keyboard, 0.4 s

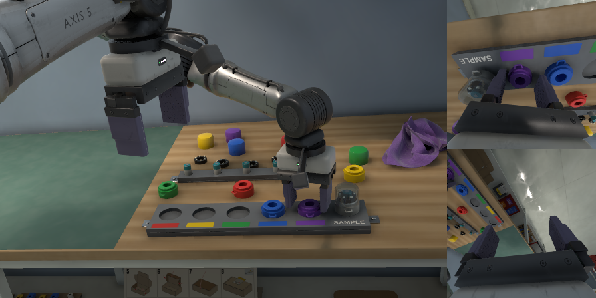R -110 208 553, 0 100 0, -41 0 -91, 94. L 107 458 760, 0 100 0, -91 0 42, 54. Base. Camera 500, -5 41 91, 99 11 0

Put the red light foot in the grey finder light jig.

L> a43 r15 w43 e13
